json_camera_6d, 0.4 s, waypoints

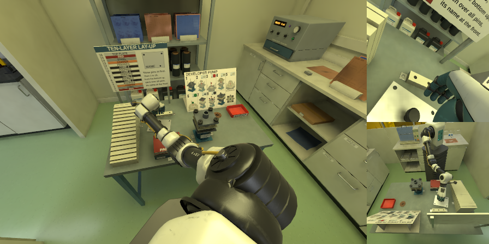R -178 -42 880, 0 70 71, 3 -71 70, 49, tips 15 14 124, 21 79 126, 4 79 125, -13 80 122, -28 81 109. Base. Head -52 46. Camera 706, 0 -69 -72
{"arm": {"position": [-0.178, -0.042, 0.880], "rotation": [-1.000, -0.020, 0.022, 0.030, -0.715, 0.699], "gripper": 0.049, "thumb": [0.015, 0.014, 0.124], "index": [0.021, 0.079, 0.126], "middle": [0.004, 0.079, 0.125], "ring": [-0.013, 0.080, 0.122], "little": [-0.028, 0.081, 0.109]}, "base": [0.000, 0.000, 0.000], "head": [-0.902, 0.799]}

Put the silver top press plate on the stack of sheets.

{"arm": {"position": [-0.178, -0.028, 0.894], "rotation": [-1.000, -0.021, 0.023, 0.031, -0.721, 0.692], "gripper": 0.052, "thumb": [0.015, 0.014, 0.124], "index": [0.021, 0.080, 0.126], "middle": [0.004, 0.080, 0.125], "ring": [-0.013, 0.081, 0.122], "little": [-0.028, 0.082, 0.109]}, "base": [0.000, 0.000, -0.001], "head": [-0.901, 0.799]}
